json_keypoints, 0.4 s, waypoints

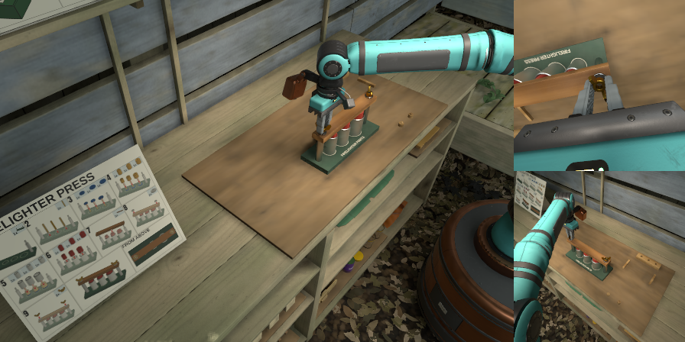R 769 234 165, 0 1 -100, 29 96 1, 19. Camera 513 1213 960, 31 -64 -70, -90 -44 0
{"arm": {"points": [768.2, 233.0, 285.2, 762.7, 215.5, 165.0, 774.3, 253.3, 165.5]}}

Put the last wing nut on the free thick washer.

{"arm": {"points": [767.7, 233.7, 284.8, 758.7, 223.2, 164.6, 778.3, 246.6, 164.9]}}
